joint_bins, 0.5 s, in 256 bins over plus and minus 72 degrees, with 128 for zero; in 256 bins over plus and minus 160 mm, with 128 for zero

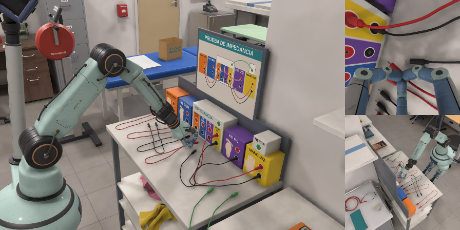R joints -6 32 104 90 -11 104, 615 28 895, 58 -11 -81, -79 16 -59, 3, tips 0 -9 131, 8 3 132, -9 4 132. Torso joints 258. Camera -59 -963 1677, 44 77 -47, 87 -49 1

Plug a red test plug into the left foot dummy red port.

140 109 142 132 137 113 0 128 129 128 127 128 128 129 128 128 128
